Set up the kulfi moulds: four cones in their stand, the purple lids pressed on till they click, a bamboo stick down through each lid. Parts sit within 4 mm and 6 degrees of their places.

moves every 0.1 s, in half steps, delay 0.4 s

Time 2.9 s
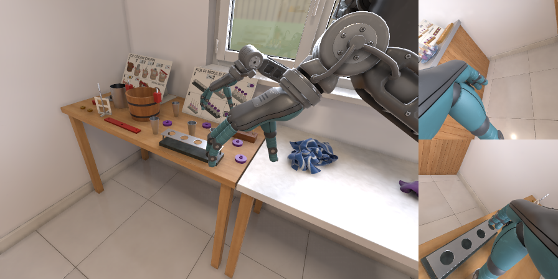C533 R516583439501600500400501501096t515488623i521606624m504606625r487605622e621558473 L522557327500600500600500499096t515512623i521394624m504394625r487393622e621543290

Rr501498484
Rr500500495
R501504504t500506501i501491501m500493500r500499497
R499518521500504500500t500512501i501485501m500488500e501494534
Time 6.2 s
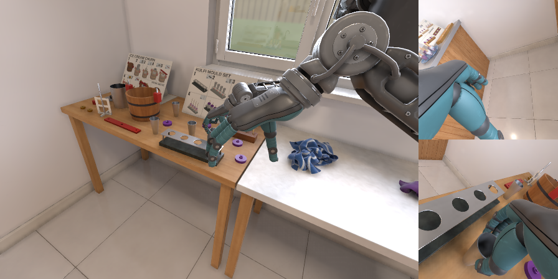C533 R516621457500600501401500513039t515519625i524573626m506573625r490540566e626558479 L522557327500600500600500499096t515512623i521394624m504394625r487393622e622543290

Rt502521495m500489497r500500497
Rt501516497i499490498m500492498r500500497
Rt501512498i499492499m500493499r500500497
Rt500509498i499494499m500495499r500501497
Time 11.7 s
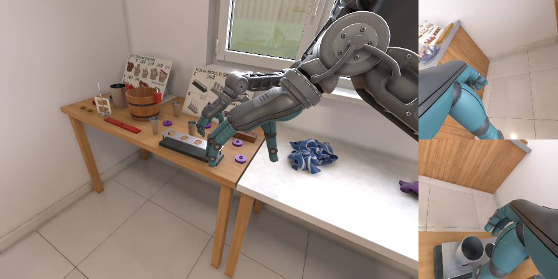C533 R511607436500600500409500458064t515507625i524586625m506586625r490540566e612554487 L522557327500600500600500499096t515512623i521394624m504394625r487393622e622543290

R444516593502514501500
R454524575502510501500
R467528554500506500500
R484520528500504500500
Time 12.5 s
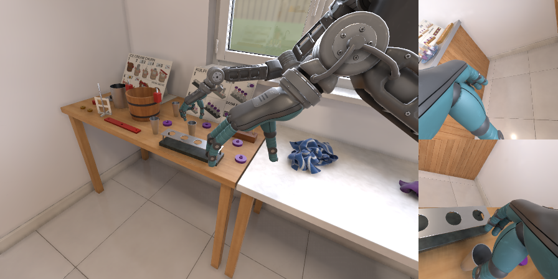C533 R489611472501600500404500473064t515507625i524586625m506586625r490540566e599546493 L522557327500600500600500499096t515512623i521394624m504394625r487393622e622543290

R500540500t501511500i499494500m500494500r500500499
R501548498t500504500i500497500m500497500r500500501
R498540499t501516498i499491499m500492498r500500499
R500524500t500497500i500501500m500501500r500500501
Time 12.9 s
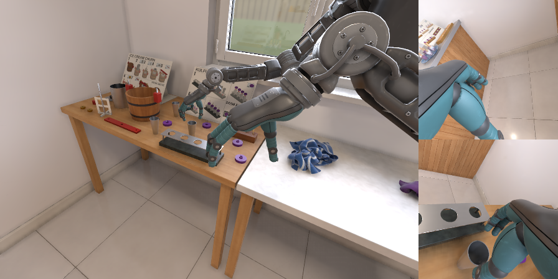C533 R488612473500600500404500474064t515507625i524586625m506586625r490540566e598546493 L522557327500600500600500499096t515512623i521394624m504394625r487393622e622543290

R500510500
Rm500504501
hold
Rt500501500i500499500m500499500
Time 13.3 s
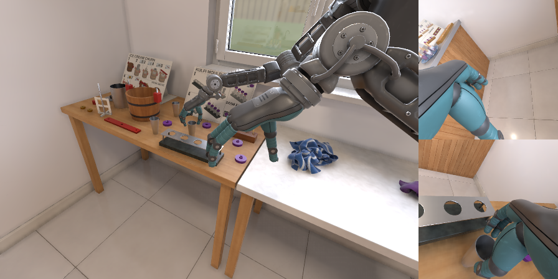C533 R488620473500600500404500474050t515516624i523580625m506581625r490540566e596546490 L522557327500600500600500499096t515512623i521394624m504394625r487393622e622543290

Rt500506500i500490500m500490500
hold
Ri500495500m500495500
Rt500504500i500497500m500497500
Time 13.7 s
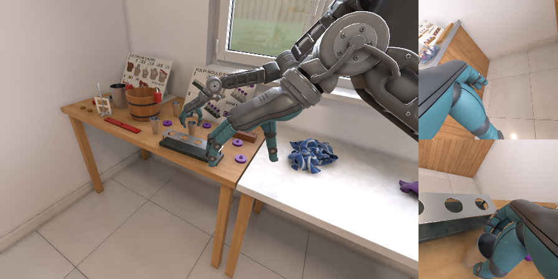C533 R488621473500600500404500474056t515511625i523582625m506582625r490540566e596546490 L522557327500600500600500499096t515512623i521394624m504394625r487393622e622543290

Rt500504500
Rt500501500i500499500m501500500
Rt500511498i500494499m500495499r500500498
Rt501522495i499489498m500490497r500500497
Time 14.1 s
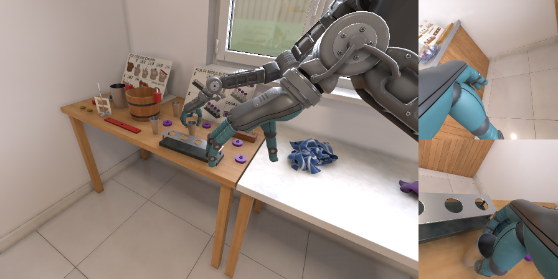C533 R488621473500600500404499474042t515517625i523574625m506573625r490540566e596546490 L522557327500600500600500499096t515512623i521394624m504394625r487393622e622543290

Rt501518496i499491498
R500498500t501515497i499491498r500500497
Rt501511498i499493499m500493499r500500497
Rt501509498i500495499m500495499r500500497
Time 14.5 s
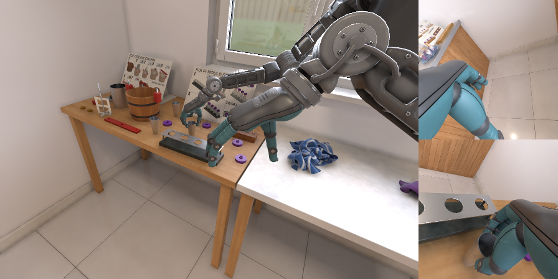C533 R488621473500600500404500474039t515519625i523573626m506573625r490540566e596546490 L522557327500600500600500499096t515512623i521394624m504394625r487393622e622543290

R500486500t501507499i500496499m500496499r500500497
R501464498500498500500t501506499i500497499r500500497
R504440487500494500500t501505500i499498500m500497500r500501498
R509424467500490500500r500502500
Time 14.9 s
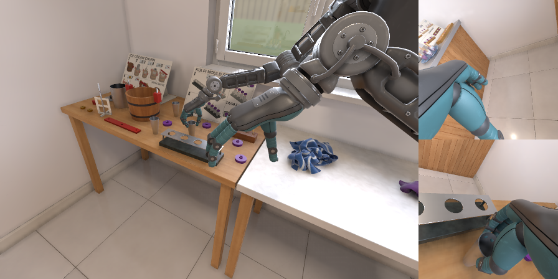C533 R488621473500600500404499474036t515520624i524571625m506572625r490540562e596546490 L522557327500600500600500499096t515512623i521394624m504394625r487393622e622543290

R518428441500486500500r500501501
R524446415500486500500t500505499
R527468401500486500500t500504499m500498498r500499502
R529480396500484500500i500498500m500498499
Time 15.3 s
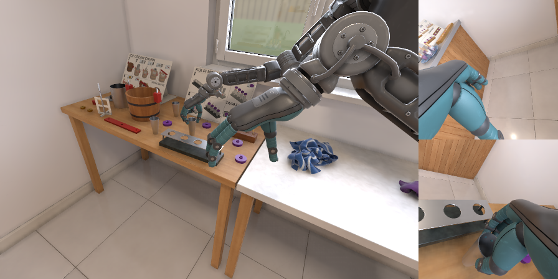C533 R489614472499600500404499472037t515519624i524571625m507571625r490540559e598546492 L522557327500600500600500499096t515512623i521394624m504394625r487393622e622543290

R525492405500486500500t500503499r500500502
R521500425500490500500r500500502
R512504451500494500500i500498499
R505504479t501505500
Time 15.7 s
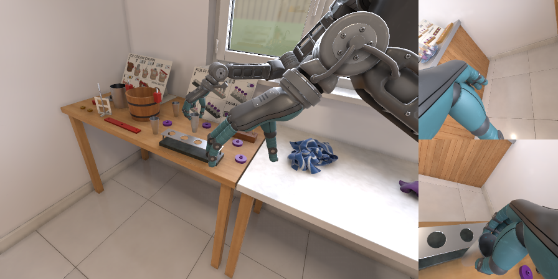C533 R493603456499600500407499463037t515519625i523571626m507571626r490541560e601548492 L522557327501600500600499499096t515512623i521394624m504394625r487393622e622543290

Rt501507499i500497499m500497499r500500499
Rt501511499i499496500m500495499r500500497
Rt501512498i499495499m500494498
R499512502r500500497
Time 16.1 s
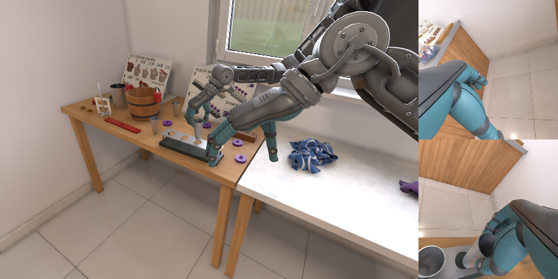C533 R497602440499600500410499456038t515518624i524571626m507572625r490541562e601550487 L522557327500600500600500499096t515512623i521394624m504394625r487393622e622543290

R497530503t500508499m499495499r500501497
R497544501t500506499i500497499m500497499
R498550499t500505499r500501500
R498548499t500504500i500498500
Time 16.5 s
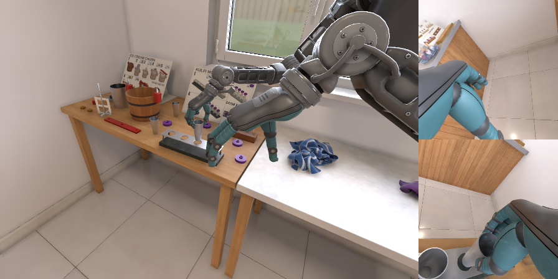C533 R497602439499600500410499455036t516520624i524571626m507571625r490541560e601550486 L522557327500600500600500499096t515512623i521394624m504394625r487393622e622543290

R501542498t500506499r500500502
R500528500t500510499i499496500m499496499r500500501
R500514500t500509499r500500499
Rt500507499i499497499m500497499
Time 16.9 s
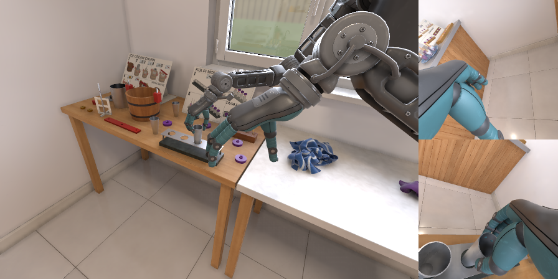C533 R497610440499600500410499455037t516519624i524570625m507571625r490542557e601550484 L522557327500600500600500499096t515512623i521394624m504394625r487393622e622543290

Rt500505499i500498499r499500500
Rt500504500m500498500r500500501
Rt500502500i500499500m500499500
Rt500501500i500500501m499500500r501500499
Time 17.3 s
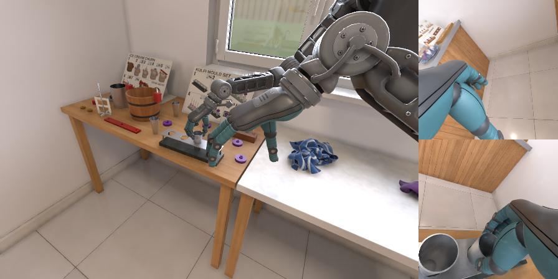C533 R497616440499600500410499455036t516519624i524570626m506571625r490542559e600551483 L522557327500600500600500499096t515512623i521394624m504394625r487393622e622543290

Rt500498500i500502501m500503500r500500499
Rt500496500i500505500m500505500
hold
Ri500505500m500503500r500500501
Rt500501500i500503500m500502500r500499504
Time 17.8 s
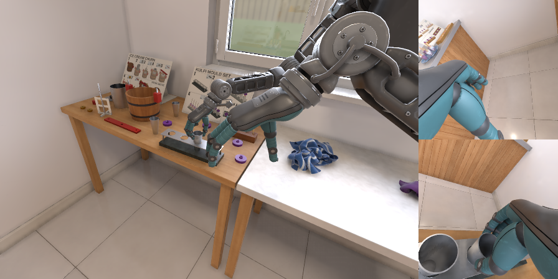C533 R497617440499600500410499456038t516518625i524571626m506571625r490542559e600551483 L522557327500600500600500499096t515512623i521394624m504394625r487393622e622543290

Rr500499505
Rr500499505
Rr500499504
R500488500r500499503
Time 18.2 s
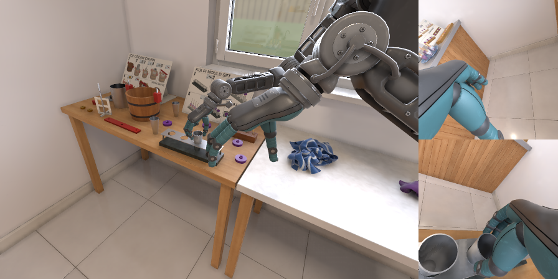C533 R497617440499600500410499456047t515514625i524576626m506576625r490542558e600551483 L522557327500600500600500499096t515512623i521394624m504394625r487393622e622543290

R500472500
R499446502
R499420502
R500402500
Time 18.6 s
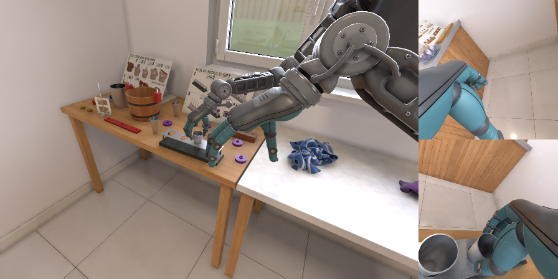C533 R497616440499600500410499456047t516516625i524577626m506577625r490540564e600551483 L522557327500600500600500499096t515512623i521394624m504394625r487393622e622543290

R500396500
R500404500
R500418500
R502446501
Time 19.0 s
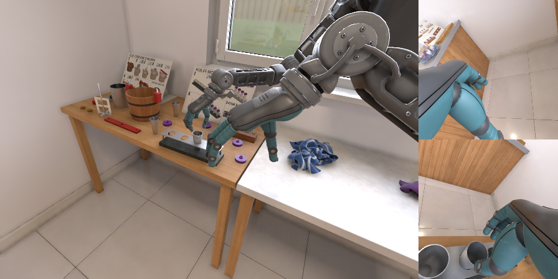C533 R497604440499600500410499455047t516516625i524578626m506577625r490540566e601550485 L522557327500600500600500499096t515512623i521394624m504394625r487393622e622543290

R499476502
R500496500
hold
hold
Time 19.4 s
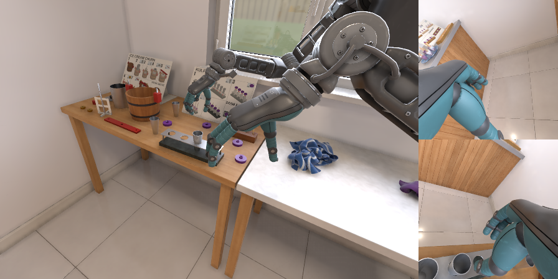C533 R497585440499600500410499456047t516516625i524578626m506577625r490540566e599548489 L522557327500600500600500499096t515512623i521394624m504394625r487393622e622543290

hold
R500500500 B500500501
B504498509
B510495523
B517490539
B523486552
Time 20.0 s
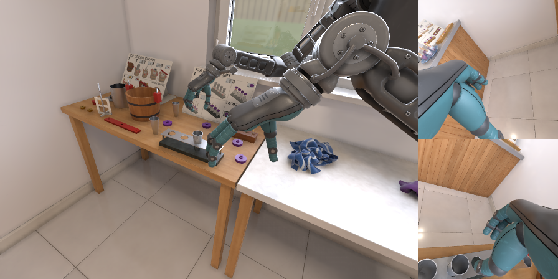C533 R497583440499600500410499455047t516516625i524578626m506577625r490540566e598547489 L522557327500600500600500499096t515512623i521394624m504394625r487393622e622543290

B527482563
B530479571
B530477574
B529475574
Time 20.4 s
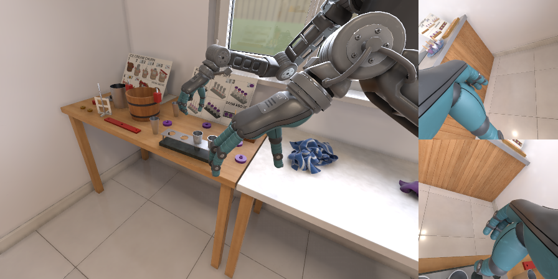C533 R489583431499600500414499449047t516516625i524578626m506577625r490540566e590547489 L523557321500600500600500507096t515512623i521394624m504394625r487393622e625543291

B526475570
B522477562
B516480551
B511485538
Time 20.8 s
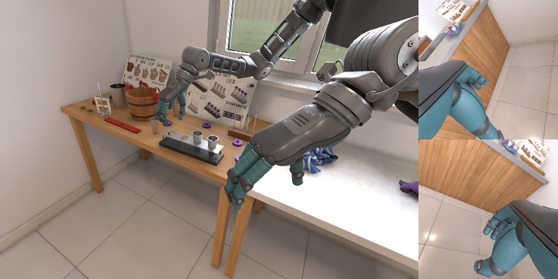C533 R473583408499600500426499432047t516516625i524578626m506577625r490540566e561547485 L529557307500600500596500527096t515512623i521394624m504394625r487393622e634543297

B507491523
hold
hold
hold
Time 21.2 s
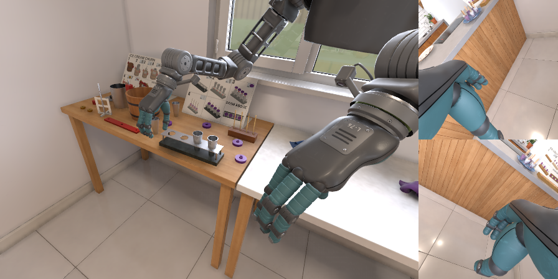C533 R465583389499600500439499421047t516516625i524578626m506577625r490540566e537547478 L537557298500600500590500543096t515512623i521394624m504394625r487393622e643543308

hold
hold
hold
hold
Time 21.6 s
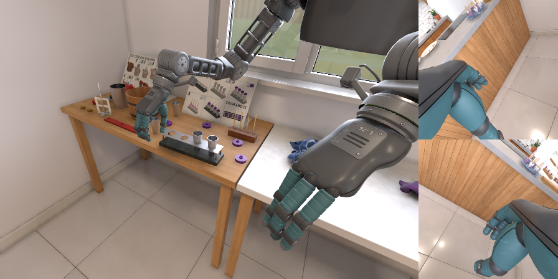C533 R465583386499600500441499419047t516516625i524578626m506577625r490540566e532547476 L539557297500600500589500546096t515512623i521394624m504394625r487393622e645543310

hold
R492508529500504500500t499491500i500509500m500509500
R484516562500510500500
R476524591500514500500
R472526602500514500500
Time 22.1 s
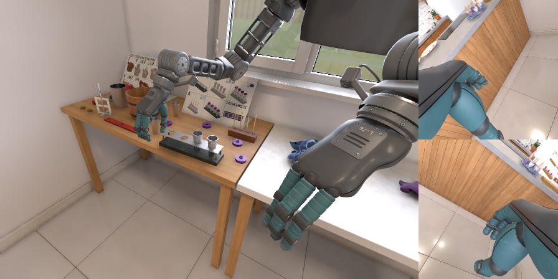C533 R465583386499600500441499419047t516516625i524578626m506577625r490540566e532547477 L539557297500600500589500545096t515512623i521394624m504394625r487393622e645543310

R470528608500516500500
R470528610501516498500
R470528610501516498500
R470528610500516500500
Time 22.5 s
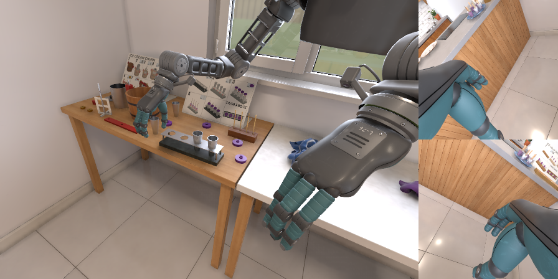C533 R461587399499600500435499424063t515508625i524586626m506586625r490540566e534548484 L539557297500600500589500545096t515512623i521394624m504394625r487393622e645543310

R471530611500516500500
R471530611500516500500
R470528610500516500500
R470528610500518500500
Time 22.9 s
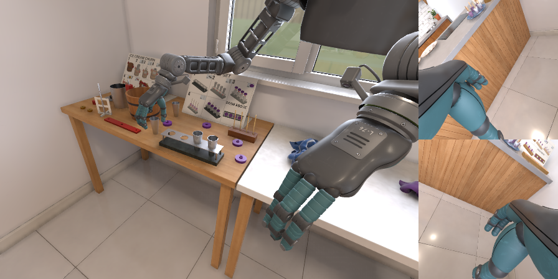C533 R455592422500600500427500431064t515507625i524586626m506586625r490540566e538546497 L539557297500600500589500545096t515512623i521394624m504394625r487393622e645543310

R470528610500518500500
R470528610502516501500
R470530608502516501500
R471534604501516498500
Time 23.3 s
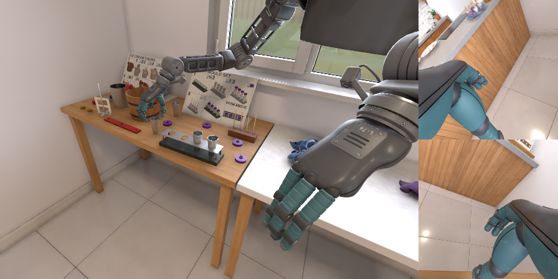C533 R449598445500600499420499440064t515507625i524586626m506586625r490540566e542542508 L539557297500600500589500545096t515512623i521394624m504394625r487393622e645543310

R478538585501512498500
R484538562500508500500
R492526531
hold
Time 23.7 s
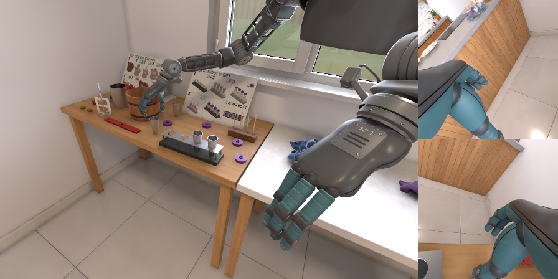C533 R443604468500600500413500451064t515507625i524586626m506586625r490540566e544539514 L539557297500600500589500545096t515512623i521394624m504394625r487393622e645543310

hold
hold
R499522502t500504500i500496500m500496500
R499542502502502501500
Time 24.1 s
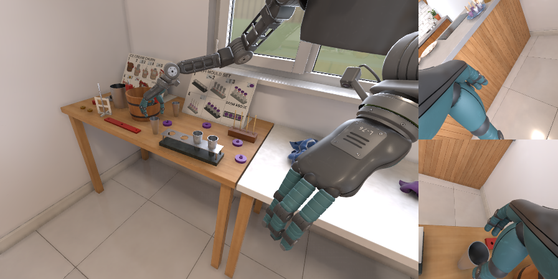C533 R440611479500600500411500455064t515507625i524586626m506586625r490540566e543538515 L539557297500600500589500545096t515512623i521394624m504394625r487393622e645543310

R499552502t501500500i500501500m500499500
R500546500t501512499i500495500m500494499r500500499
R500528500t500501500i500499500m500499500r500500501
Rt500512499i499493499m500493499r500500499
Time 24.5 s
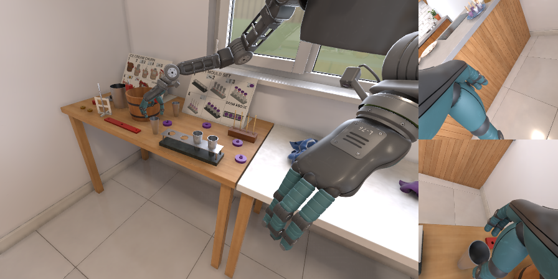C533 R440613479500600500411500455061t515509625i524584626m506584625r490540566e543538514 L539557297500600500589500545096t515512623i521394624m504394625r487393622e645543310

Rt500496500i500501499m500502500r500500501
R500500500t500496500i500502500
hold
Rt500505500i500495500m500496500
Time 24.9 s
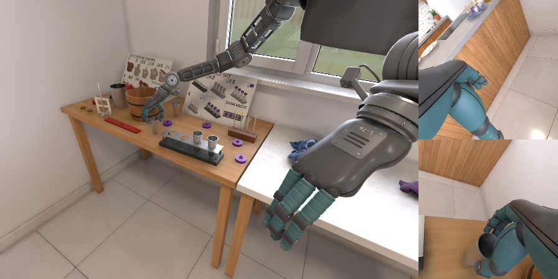C533 R440621479500600501410500456050t515516624i524581626m506580625r490540565e542541510 L539557297500600500589500545096t515512623i521394624m504394625r487393622e645543310

Rt500505500i500489500m500490500
Rt500505500i500495500m500495500
Rt500504500i500495500m500496500
Rt500504500m500498500
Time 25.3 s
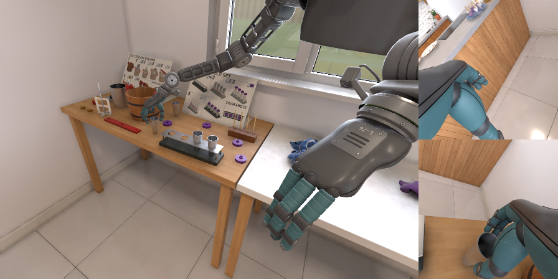C533 R440621479500600501410500456055t515512624i524582625m506582625r490540566e542541510 L539557297500600500589500545096t515512623i521394624m504394625r487393622e645543310

Rt500504500
Rt500510498i500495499m500495499r500500499
Rt502524494i499488498m500489497r500500497
Rt503532490i498484496m500485495
Rt502526493i498487497m500487496r500500497
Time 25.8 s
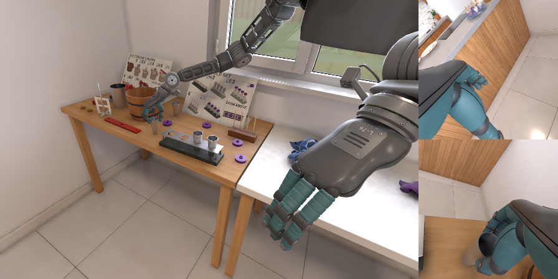C533 R440621479500600501410500456039t515519625i524573625m506573625r490540566e542541510 L539557297500600500589500545096t515512623i521394624m504394625r487393622e645543310

Rt502522494r500500497
Rt501516496i499491498m500491497r500500497
R500490500t501512498i500493499m500493499r500500497
R500470500t500509498i500495499m500495499r500501497
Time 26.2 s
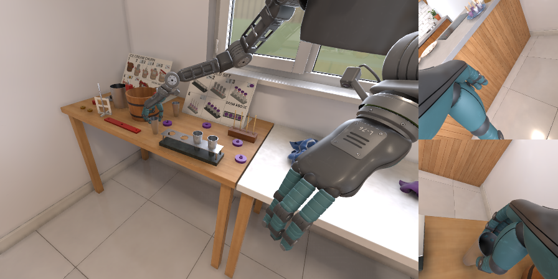C533 R440621479500600501410500456035t515522624i524571625m506572625r490540563e542541510 L539557297500600500589500545096t515512623i521394624m504394625r487393622e645543310

R508446496t500507499i499496499m500496499
R520428485t500505499i499497499r500501498
R539426471t500504500i499498500m500497500r500501500e539492534
R559440456t500505499m500497499
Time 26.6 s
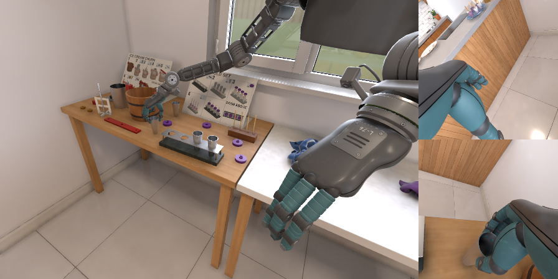C533 R440620479500600501410500456036t515521624i524571625m507572625r490540560e542541510 L539557297500600500589500545096t515512623i521394624m504394625r487393622e645543310

R575460445t501509499i500496500m500496499
R582474439t501508499
R582482439t501507499i500497499
R582484439t500505499m500497499
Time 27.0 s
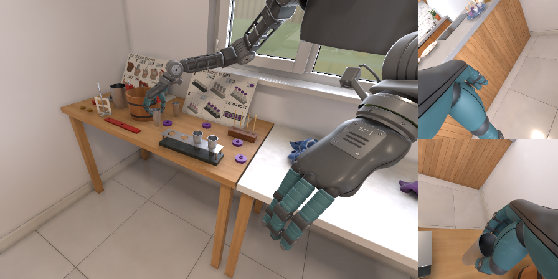C533 R445605475499600501410500456037t515520625i524571625m507572626r490541558e547538517 L539557297500600500589500545096t515512623i521394624m504394625r487393622e645543310

R582488437t500504499i499498499m500498499r500500501
R582494437r500500502
R574504443t501509499i499497500m500496499r500500501
R556518458t501514498i499494500m499494499
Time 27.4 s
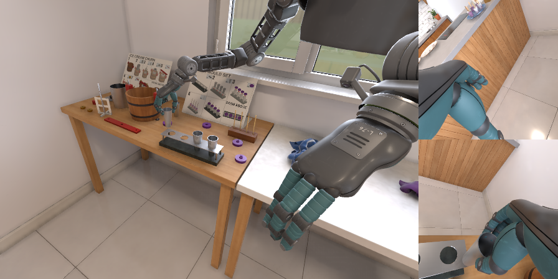C533 R462600463499600501410500456037t516520625i524571625m507572625r490542558e559540519 L539557297501600500589500545096t515512623i521394624m504394625r487393622e645543310

R534522473t501520496i499491499m499491498r500500498
R515514488t501517497r500501497
Rt500512498i500494498m500494498
Rt500508499i500495499m500495499r500501498
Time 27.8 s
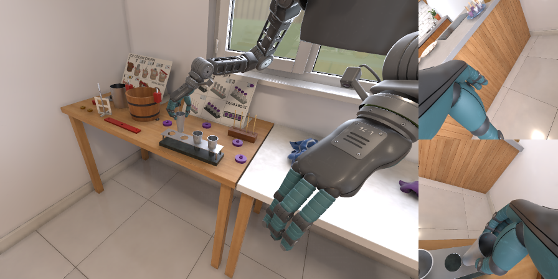C533 R478600450500600501410500456037t516520624i524571625m507572625r490542560e570544517 L539557297501600500589499545096t515512623i521394624m504394625r487393622e644543310

Rt500507499i500497499m500496499
R500508500t500505499i499498499m500498499r500500501
R501526498t500504499r500499503
R501542498t500503500i500499500r500498504
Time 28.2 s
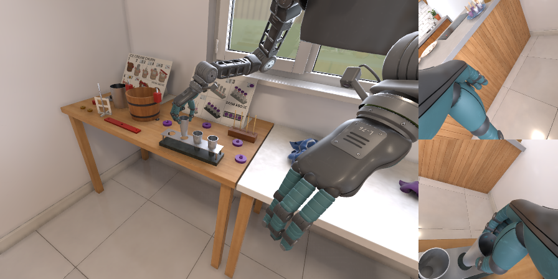C533 R481602448500600500410500456036t516521625i524571626m506572625r490543557e573546515 L539557297500600500589500545096t515512623i521394624m504394625r487393622e645543310

R501550498t500505499i500498500
R501548498t500510498i500496499m500496499
R500542500t501514498i499494499m500494499r500501499
R500530500t500512498r500501498
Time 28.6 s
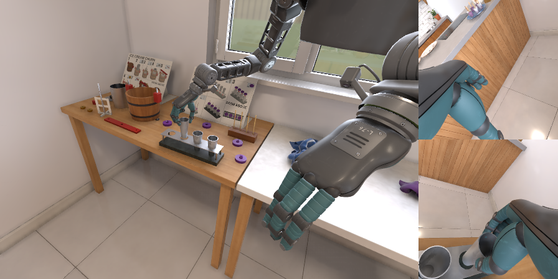C533 R481606448500600501410500456037t515520624i523571625m506572625r490542558e573546514 L539557297500600500589500545096t515512623i521394624m504394625r487393622e645543310

R500516500r500501497
Rt500509498i500495499m500495498
Rt500507499i500496500m500496499r500501498
Rt500505499i500497499m500497499
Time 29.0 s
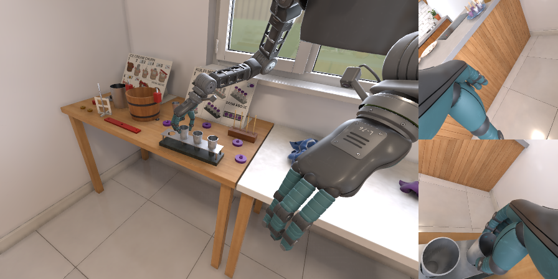C533 R481615448500600501410500456036t516521624i524571625m506572625r490542560e573548512 L539557297500600500589500545096t515512623i521394624m504394625r487393622e645543310

Rt500503500i500499500m500498500r500500501
Rt500501500i499500500m500499500r500499501
Rt500499500i500502500m500502500
Rt500497500i500504500m500504500
Rt500496500i500505500m500505500
Rt500497500i500504500
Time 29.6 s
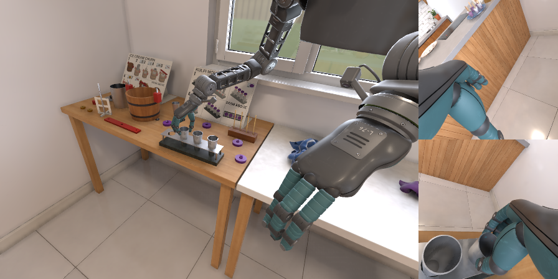C533 R481616448500600501410500456037t515519625i524571625m506572625r490543557e573548511 L539557297500600500589500545096t515512623i521394624m504394625r487393622e645543310

Rt500499500r500499504
Ri500501500r500499505
Rr500499506
Rr500499505
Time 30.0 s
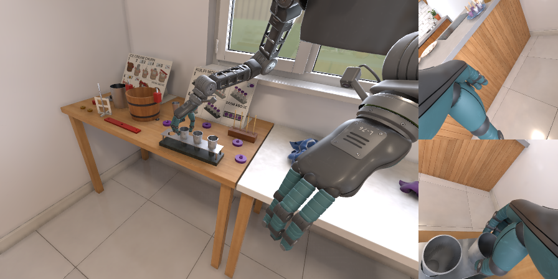C533 R481616448500600501410500456045t515516625i524576626m506577625r490542558e573548511 L539557297500600500589500545096t515512623i521394624m504394625r487393622e645543310

R500492500
R500478500
R500462500
R500450500
